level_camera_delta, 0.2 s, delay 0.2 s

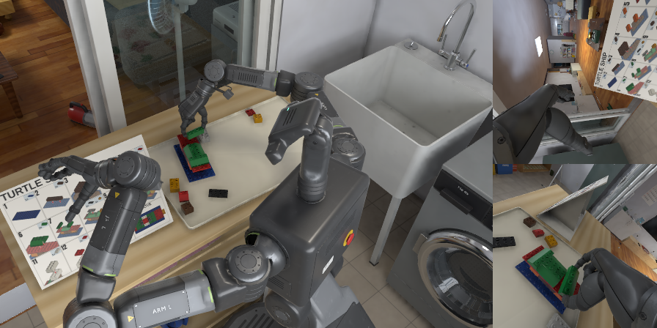R -138 1074 1206, 1 100 0, -80 1 -59, 39, tips 15 9 124, 15 82 125, 6 45 63, -10 43 56, -22 42 51. L -372 789 656, -71 63 -33, 52 15 -84, 96, tips 15 12 123, 21 -106 124, 4 -106 125, -13 -107 122, -28 -104 102. Base. Camera 1201, 3 72 70, 100 -4 0

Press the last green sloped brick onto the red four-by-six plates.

R483521500500527501485t501517498i502482498m500500500r500500500l500500500 L500500500500500500500 B500500500
